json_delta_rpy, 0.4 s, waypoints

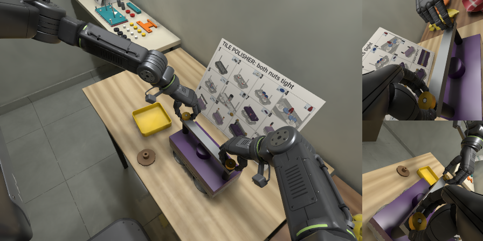R 499 -97 170, -1 -1 -100, -14 99 -1, 28, tips 13 19 105, 20 59 105, 5 59 105, -8 34 55, -18 33 50. L 505 115 169, 1 0 -100, -70 71 0, 27, tips 13 -19 105, 20 -59 105, 5 -59 105, -8 -34 55, -18 -33 50. Base. Camera 213 -239 724, 38 49 -79, 80 -60 0

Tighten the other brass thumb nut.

{"right": {"position": {"x": 0.0, "y": -0.1, "z": -1.1}, "rotation": {"roll": -0.2, "pitch": -1.0, "yaw": -27.6}, "grip": 0.08, "thumb": {"thumb_x": 5.9, "thumb_y": 45.8, "thumb_z": -26.0}, "index": {"index_x": -3.0, "index_y": -24.5, "index_z": -9.9}, "middle": {"middle_x": -0.9, "middle_y": -23.3, "middle_z": -10.8}, "ring": {"ring_x": 0.0, "ring_y": 0.0, "ring_z": -3.1}, "little": {"little_x": 1.0, "little_y": 0.0, "little_z": -2.0}}, "left": {"position": {"x": -0.4, "y": -0.5, "z": -1.0}, "rotation": {"roll": -0.1, "pitch": 0.3, "yaw": -19.5}, "grip": 0.08, "thumb": {"thumb_x": 7.0, "thumb_y": -46.5, "thumb_z": -28.1}, "index": {"index_x": -2.5, "index_y": 24.9, "index_z": -9.3}, "middle": {"middle_x": -1.0, "middle_y": 24.1, "middle_z": -12.4}, "ring": {"ring_x": 0.0, "ring_y": 0.0, "ring_z": -2.0}, "little": {"little_x": 1.0, "little_y": 0.0, "little_z": -2.0}}, "base": {"forward": -0.2, "left": 0.0, "turn_left": 0.0}}
